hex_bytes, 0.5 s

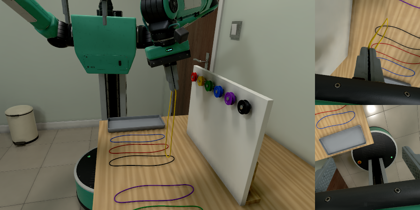R -240 -9 723, 0 100 0, -100 0 -9, 110. L 53 157 550, 25 97 6, -94 25 -22, 1. Camera 1241, 1 37 93, 100 -4 0

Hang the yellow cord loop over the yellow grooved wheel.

7FE7FC7FF8008008000004D54E07978E38197E1FFF
